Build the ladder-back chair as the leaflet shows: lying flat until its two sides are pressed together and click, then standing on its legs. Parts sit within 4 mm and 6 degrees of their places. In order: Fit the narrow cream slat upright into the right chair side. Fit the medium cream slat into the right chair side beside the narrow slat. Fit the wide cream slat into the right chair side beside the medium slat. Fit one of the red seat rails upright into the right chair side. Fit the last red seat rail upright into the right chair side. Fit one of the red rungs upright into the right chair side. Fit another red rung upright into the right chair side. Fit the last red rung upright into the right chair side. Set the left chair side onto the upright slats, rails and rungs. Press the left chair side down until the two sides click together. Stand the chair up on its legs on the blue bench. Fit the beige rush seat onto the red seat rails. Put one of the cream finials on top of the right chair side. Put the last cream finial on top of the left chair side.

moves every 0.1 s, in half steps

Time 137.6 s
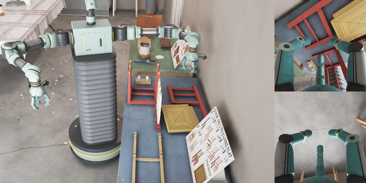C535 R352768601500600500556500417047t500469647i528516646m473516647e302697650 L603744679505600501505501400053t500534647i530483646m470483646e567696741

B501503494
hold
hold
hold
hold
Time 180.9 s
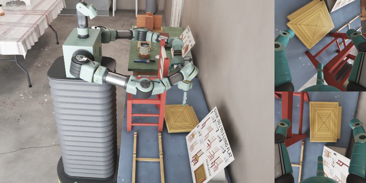C535 R574743604498589545591521464142t500418646i571541646m429541646e511700549 L577748658504582443508443418134t500575646i564463647m435463647e512697724

R496542498e503546509 L497542500e504544490
R499552499e501552510 L497552500e504554490
R497562500e501560510 L497564500e504562490
R497560500e501560510 L496560498e504562490
R496556498e501558510 L496556498e504560490
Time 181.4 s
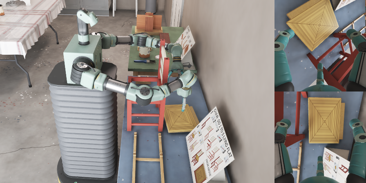C535 R574756604498589545591521464142t500418646i571541646m429541646e511713549 L577761658503582443508443418134t500575646i564463647m435463647e512708724

R496550498e503552509 L496548498e504556490
R496550498e503552509 L496550498e504554490
R496550498e503552509 L496548498e504554490
R497548500e503552509 L497548500e504554490
R497550500e503554509 L497550500e504556490
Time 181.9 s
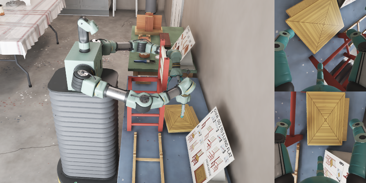C535 R574768604498589545591521464142t500418646i571541646m429541646e511724549 L577772658504582443508443418134t500575646i564463647m435463647e512720724

R497552500e503554509 L497554500e504558490
R496552498e503556509 L496552498e504558490
R496552498e503556509 L497552497e504558490
R496550498e503554509 L497548497e504556490
R497550497e503552509 L497550497e504554490
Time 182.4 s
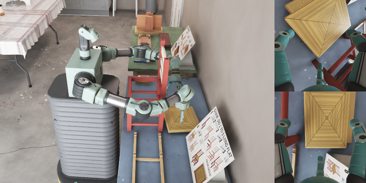C535 R574780604498589545591521464142t500418646i571541646m429541646e511737550 L577785658504582443508443418134t500575646i564463647m435463647e512732724

R499544499e503548509 L497544500e506552492
R499534499e503542509 L497534500e504544493
R497520500 L497520500e506532492
hold
hold
